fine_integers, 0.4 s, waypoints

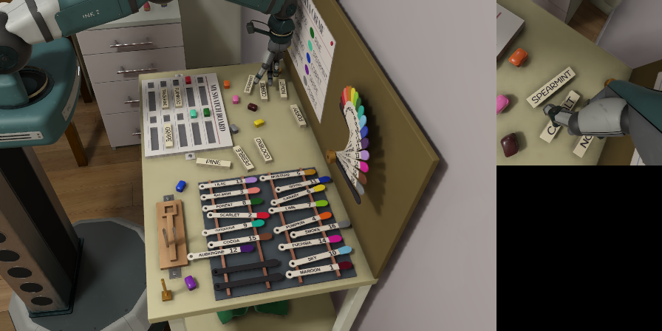R 648 238 837, -10 -59 -80, 13 79 -60, 0, tips 63 42 114, 20 43 118, 5 40 64. Base. Camera 444 -781 1633, 9 66 -75, 99 -12 2
64815,23814,83683,-2494,-29155,9777,0,6302,4240,11447,2013,4336,11813,510,4028,6380,0,0,0

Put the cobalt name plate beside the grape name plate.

64682,23874,82878,-2491,-29162,9760,0,6402,4041,11447,2011,4473,11949,510,4034,6379,8,0,1
